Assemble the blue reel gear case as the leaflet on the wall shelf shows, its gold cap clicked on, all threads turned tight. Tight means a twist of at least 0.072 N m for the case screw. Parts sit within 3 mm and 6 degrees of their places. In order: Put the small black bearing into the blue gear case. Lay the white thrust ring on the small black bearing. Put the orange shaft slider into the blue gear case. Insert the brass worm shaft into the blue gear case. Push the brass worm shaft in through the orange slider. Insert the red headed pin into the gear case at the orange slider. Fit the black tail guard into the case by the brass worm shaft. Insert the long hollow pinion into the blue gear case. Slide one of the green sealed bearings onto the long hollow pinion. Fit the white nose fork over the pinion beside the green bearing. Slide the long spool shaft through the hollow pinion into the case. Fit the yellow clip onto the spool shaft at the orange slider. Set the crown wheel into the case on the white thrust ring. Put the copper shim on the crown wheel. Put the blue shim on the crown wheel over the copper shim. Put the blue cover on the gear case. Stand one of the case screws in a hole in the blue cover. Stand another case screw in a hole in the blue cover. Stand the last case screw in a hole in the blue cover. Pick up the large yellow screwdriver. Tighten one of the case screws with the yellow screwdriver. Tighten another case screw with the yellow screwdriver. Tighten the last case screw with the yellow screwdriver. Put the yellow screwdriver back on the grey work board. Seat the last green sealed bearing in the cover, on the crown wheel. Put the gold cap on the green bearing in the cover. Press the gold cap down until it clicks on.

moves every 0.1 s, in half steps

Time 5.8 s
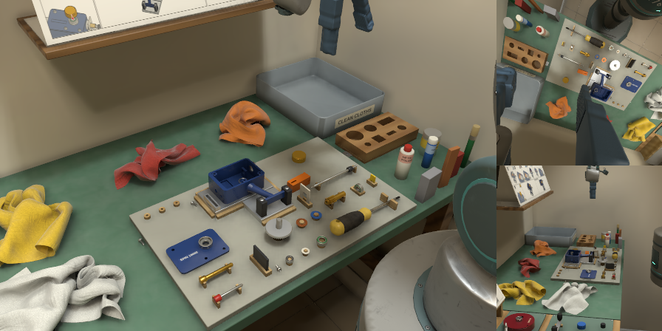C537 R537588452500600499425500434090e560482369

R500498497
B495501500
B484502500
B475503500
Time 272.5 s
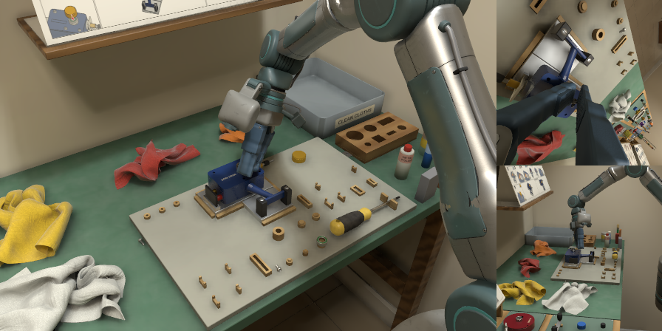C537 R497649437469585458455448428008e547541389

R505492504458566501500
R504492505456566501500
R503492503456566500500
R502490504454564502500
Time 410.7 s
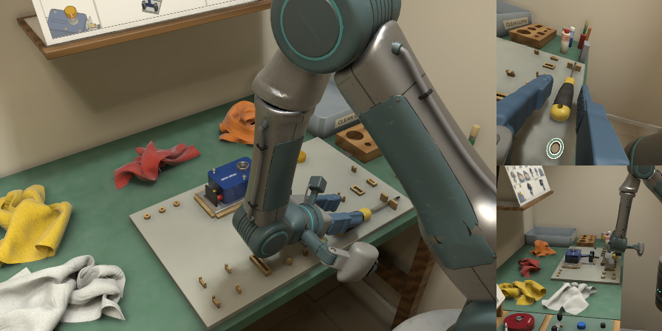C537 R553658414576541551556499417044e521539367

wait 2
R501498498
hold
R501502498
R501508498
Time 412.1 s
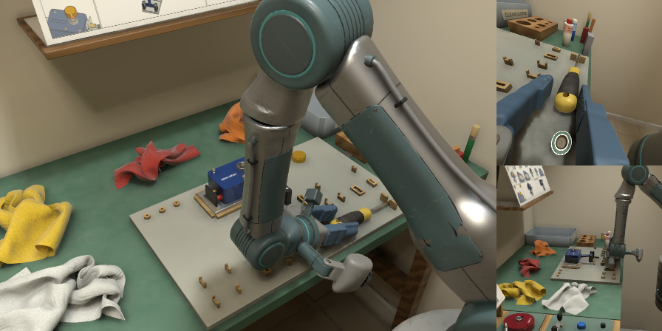C537 R552666414576541551556499417044e516546371

hold
hold
R503498499500500500487
hold
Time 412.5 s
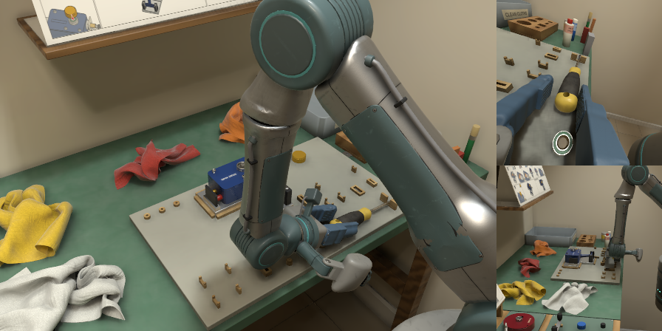C537 R552666415576541551556499417044e516546371

hold
hold
hold
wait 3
R501498498502500501504
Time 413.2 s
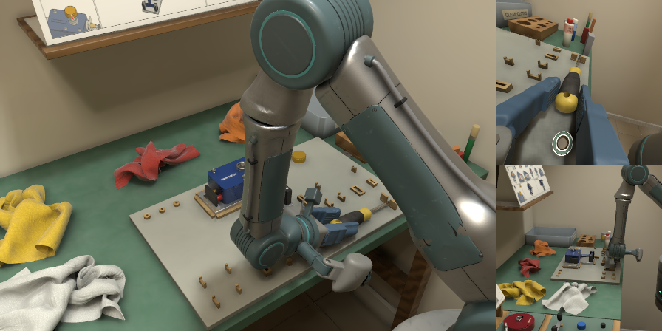C537 R552666415576541551556499417033e516546371

hold
R500498500500500500500
R500498500500500500495
hold
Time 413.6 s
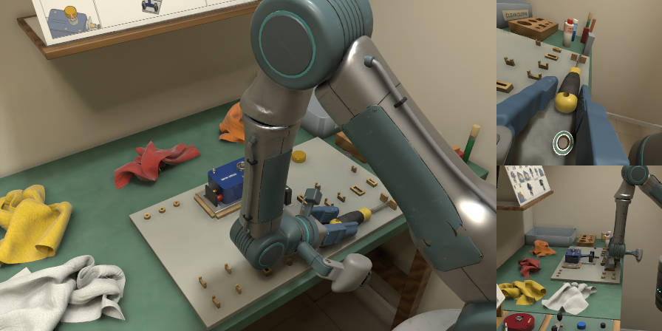C537 R552666415576541551556500417037e516546371

R501498498500500500500
hold
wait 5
R503498499500500500504
hold
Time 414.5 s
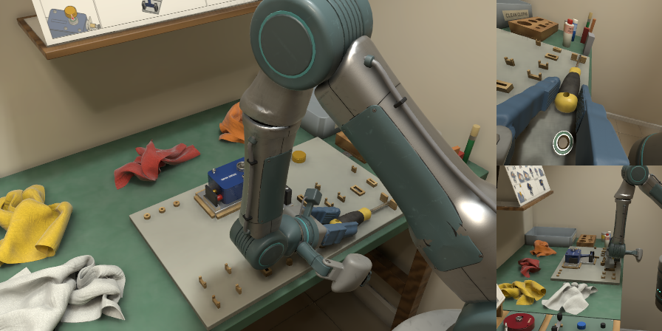C537 R551666415576541551556500417033e516546371

hold
R501498498
R501498498500500500496
hold
hold
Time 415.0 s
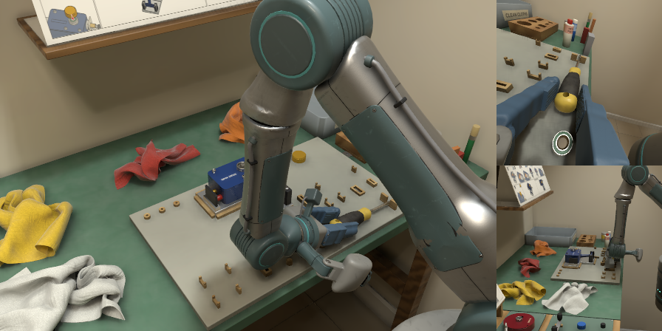C537 R552666415576541551556500417034e515546371

hold
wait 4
R503496499
R503490499
R503484499
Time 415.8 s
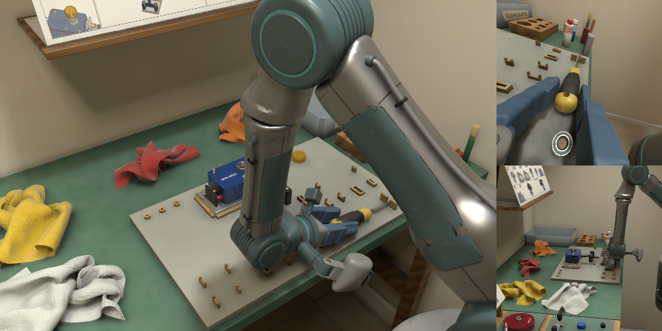C537 R552665415576541551556500417034e516546371

R504478501
R506476502
R506474502
R505474503
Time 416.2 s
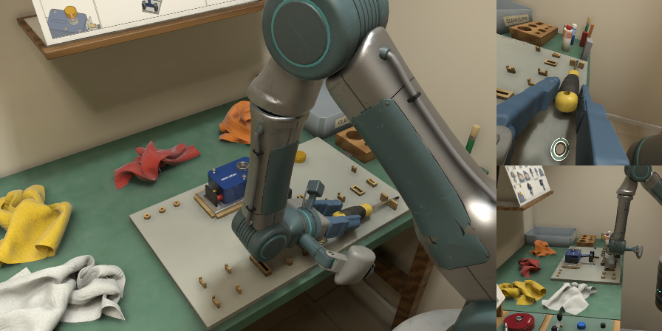C537 R552661415575541551556500417034e519542369

R506474502
R508474503
R509474504
R508474506
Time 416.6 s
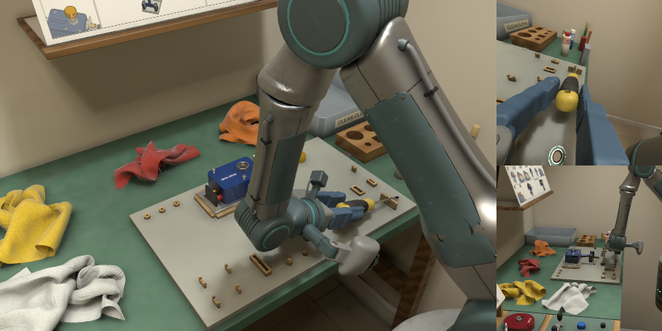C537 R554656416576541551556500417034e523538367

R508478503
R506482502
R504488501
hold
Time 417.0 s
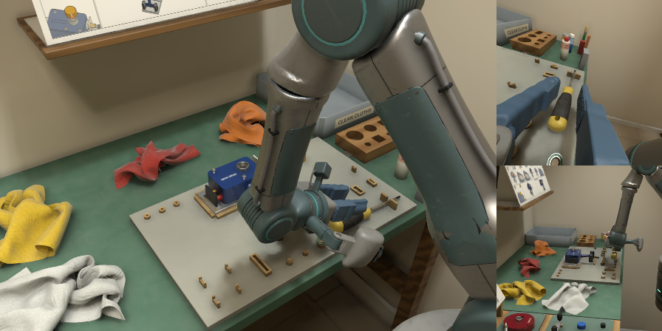C537 R555652417576541551556500417033e526535366

hold
R501498498500500500467
hold
hold
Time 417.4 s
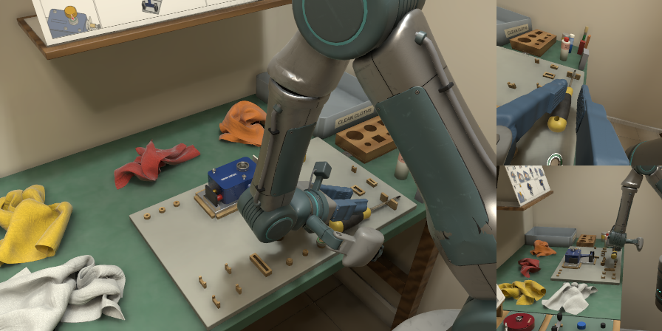C537 R555652417576541551556499417010e526535366

hold
hold
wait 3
R496504495500500500540
R492510490500500500540
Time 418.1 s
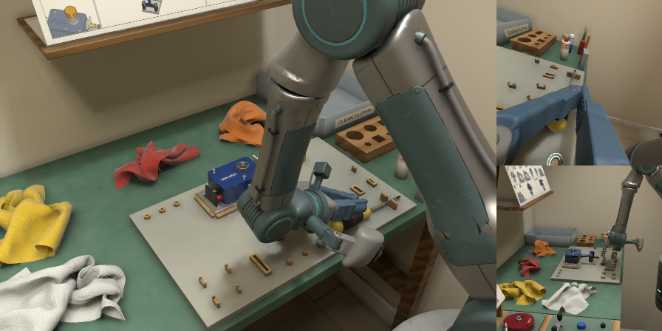C537 R555652417576541551556500417000e526535366

R490518486500500500540
R490524486500500500535
R494520491
R498514496
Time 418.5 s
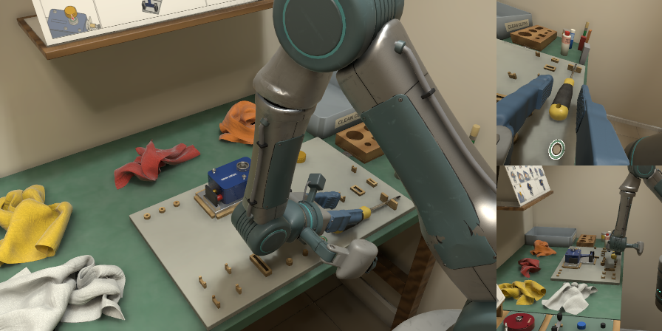C537 R552657414576540551556499417044e521539366

hold
hold
hold
hold
hold
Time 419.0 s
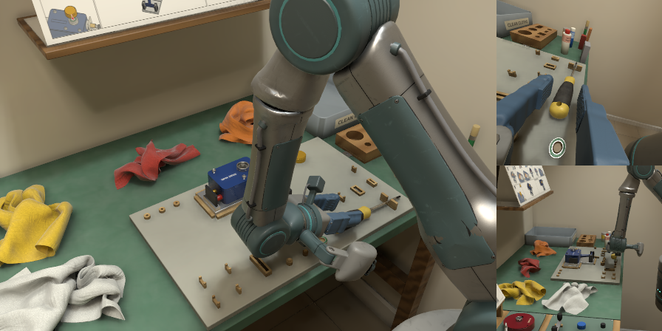C537 R552658414576541551556499417044e520540367

R503502499
R502508501502502501500
R501516503
R499524502500504500500
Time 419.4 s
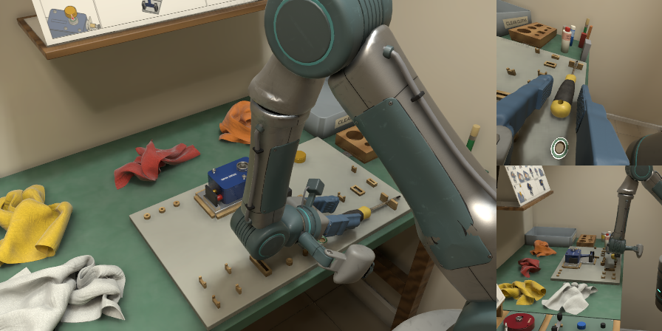C537 R552661415576540551556500417044e519541368

R499526502
R501524503500504500500
R500516504
R500510504
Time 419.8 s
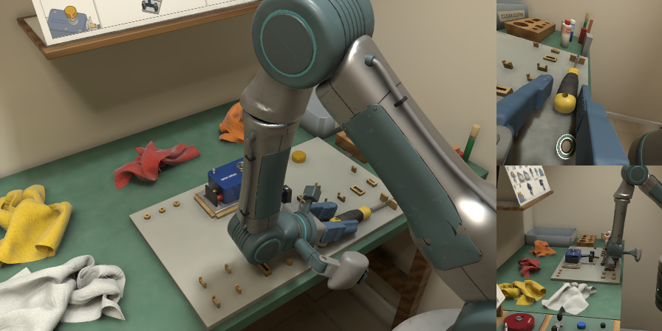C537 R552665415577540549553500415044e516546372

R499504502
R500500500
R500498500
R502498501500500500488
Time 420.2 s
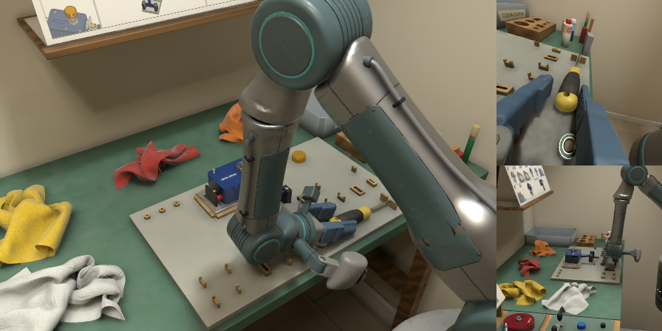C537 R551666416577540549554500416044e516547372

hold
hold
R501498498
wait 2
R501494498
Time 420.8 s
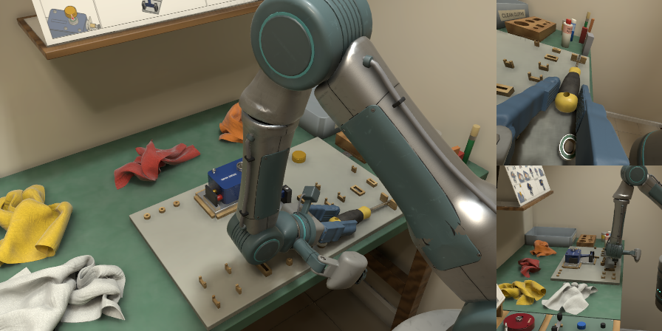C537 R551666416577540549553500415033e516547372

R503490499
R503484499
R504478500
R504474500
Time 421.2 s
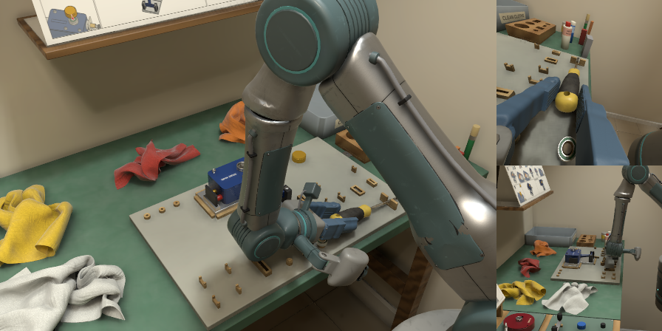C537 R552663416577540549553500415033e517545371

R506474501
R505474503
R505474503
R508474503
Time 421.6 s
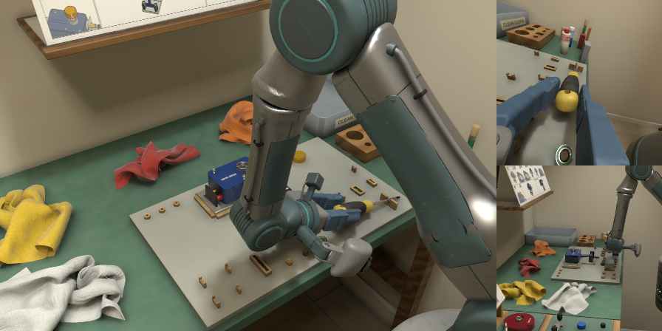C537 R552658417577540549553500415033e521541369

R508474503
R508476503
R507478504
R507482504
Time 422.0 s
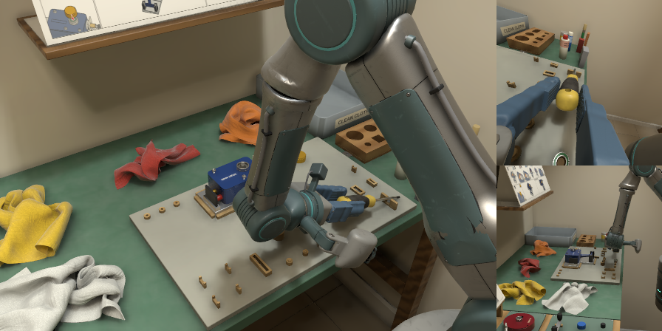C537 R554654417577541549553500415033e525537367

R506486502
hold
hold
R500498500500500500490
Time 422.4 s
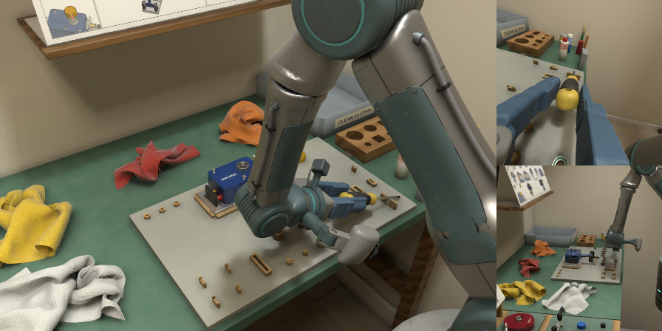C537 R554652418577540549553500415033e526536367

R500498500500500500490
R501498498500500500490
hold
hold
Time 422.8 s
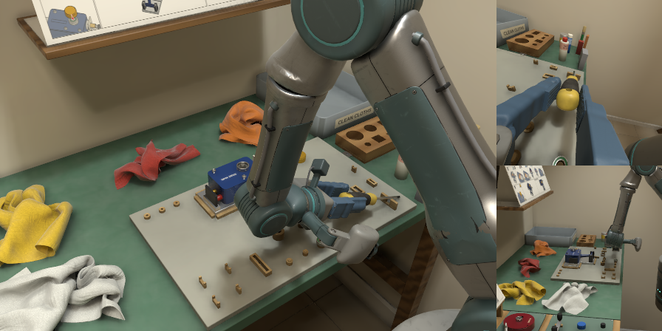C537 R554652418577540549553499415032e526536367

hold
R501488498
R498478499501500503500
R486456496497502508500
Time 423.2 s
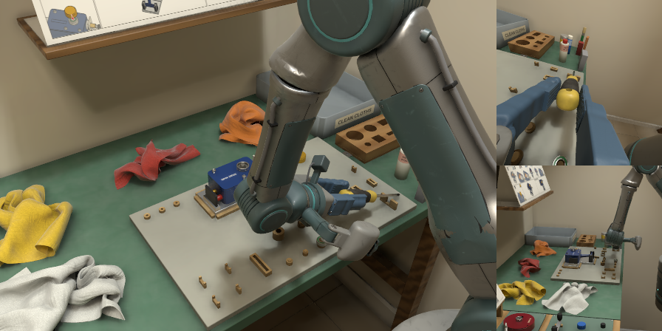C537 R554650418577542548553500415032e527534366

R471438494494504517500
R445428490488508530500
R425428486483510541500
R408432484479512548500
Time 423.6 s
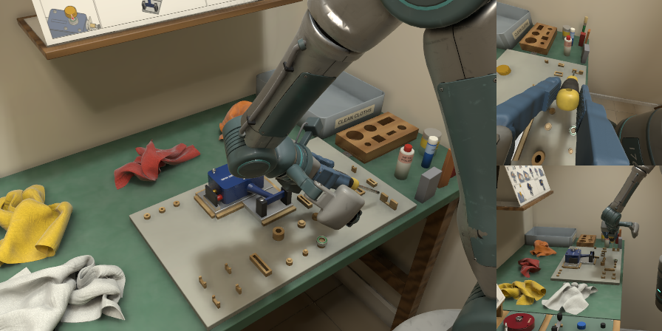C537 R541635415567563539548503412032e541522353

R400434485478514552500
R397434483478514554500
R398434483478514554500
R397432483478514554500
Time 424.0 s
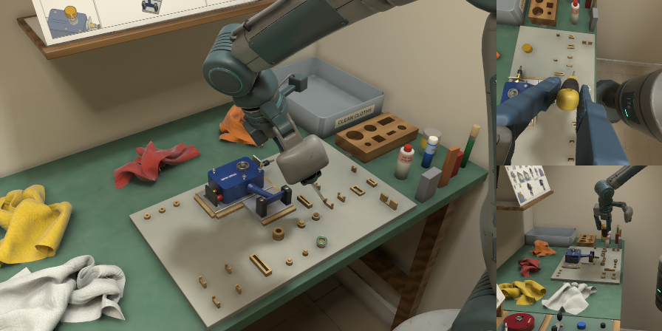C537 R520622412541589520537504407032e552516344

R397432484477514553500
R400434483478514554500
R406438485481512551500
R428452488484510537500
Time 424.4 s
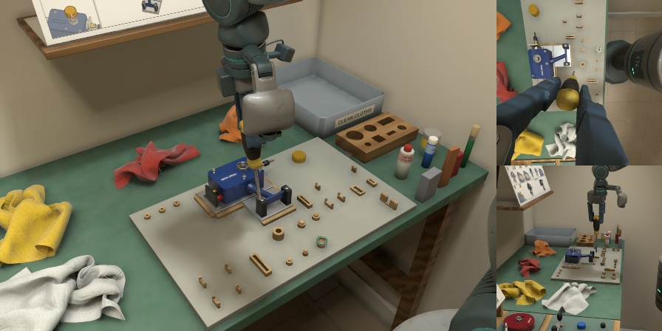C537 R499609409508600504527502404032e557515342

R454468493489506524500
R478484496494504513500
hold
hold
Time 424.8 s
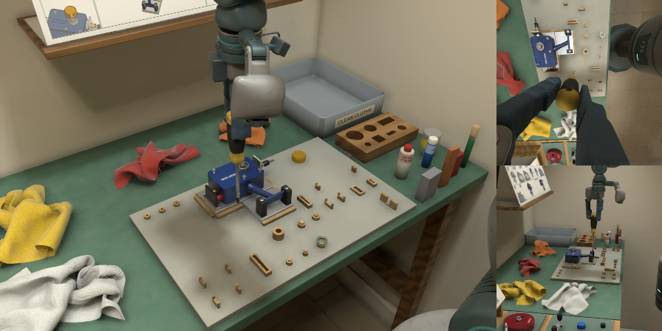C537 R495606408500600500525500403032e558515342

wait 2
R505500512
R512500528500502500500
R520502552500504502500
R527504573500504502500
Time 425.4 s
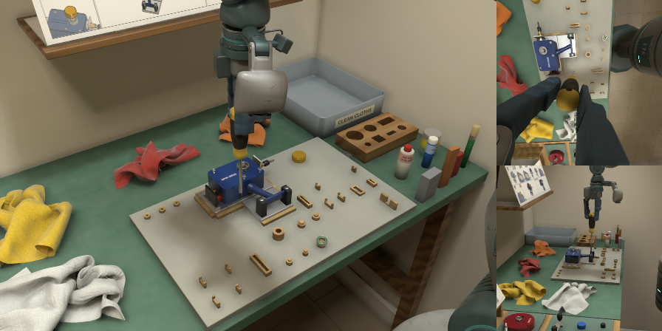C537 R497607414500600500523500403032e557516345

R533506586500504502500
R534506590500506500500
R534504588500506500500
R532504580500504500500
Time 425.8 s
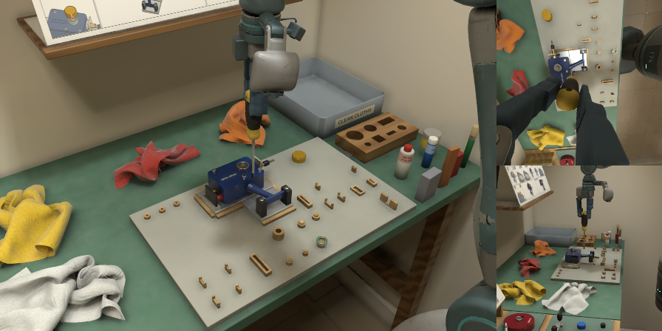C537 R503608433499600498520498402032e554519357

R525502560500504500500
R515500540
R505498515
R502498502
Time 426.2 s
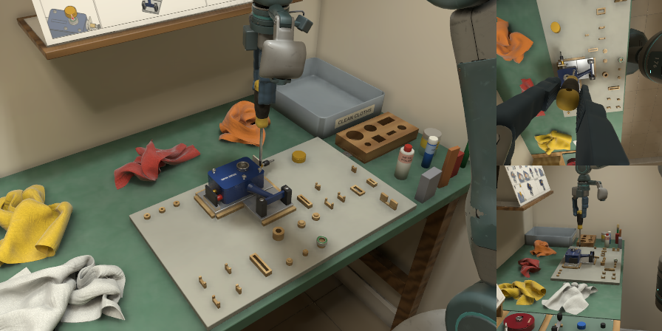C537 R507609443499600497518498402032e553522363

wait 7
R501496496
hold
hold
hold
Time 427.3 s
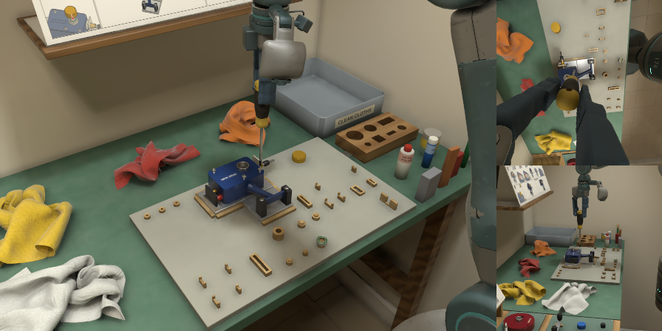C537 R507609442499600498518498402032e553522363

R500498498500500502500
R500500498
R500502498
R501502496
